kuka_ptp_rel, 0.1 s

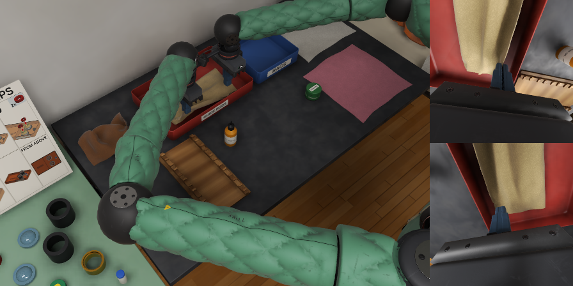R joints 87 20 -95 83 88 -84 -28, 863 29 58, 0 0 -100, 100 1 0, 0. L joints 87 41 -94 92 87 -84 -38, 852 202 59, 0 0 -100, -100 0 0, 2. Torso joints 666. Base. Camera 106 683 1091, 46 -37 -81, -62 -78 0

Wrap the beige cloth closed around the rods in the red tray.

R: PTP_REL {A1 0.09, A2 -0.05, A3 0.12, A4 -0.11, A5 0.08, A6 -0.16, A7 -0.08}
L: PTP_REL {A1 0.08, A2 0.00, A3 0.10, A4 -0.01, A5 0.08, A6 -0.15, A7 -0.03}
L: GRIP(0.0)
